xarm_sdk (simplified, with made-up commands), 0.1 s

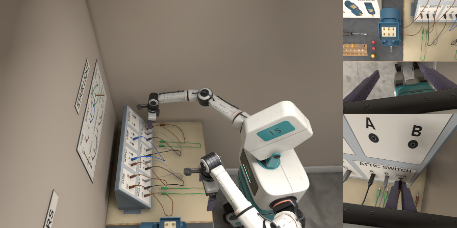R 551 -586 911, 16 -2 -99, -14 -99 -1, 10. L 365 75 1229, 0 0 -100, 0 -100 0, 128. Base. Camera 580 608 2427, -9 -64 -76, -99 17 -2
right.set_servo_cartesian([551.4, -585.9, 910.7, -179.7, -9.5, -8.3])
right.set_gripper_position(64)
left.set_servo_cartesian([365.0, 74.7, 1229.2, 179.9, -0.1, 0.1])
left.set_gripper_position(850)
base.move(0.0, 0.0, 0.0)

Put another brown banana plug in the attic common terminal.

right.set_servo_cartesian([563.1, -587.4, 903.6, -179.8, -10.5, -8.3])
right.set_gripper_position(0)
left.set_servo_cartesian([365.4, 74.4, 1229.0, 180.0, 0.0, 0.1])
base.move(-0.1, 0.0, 0.0)
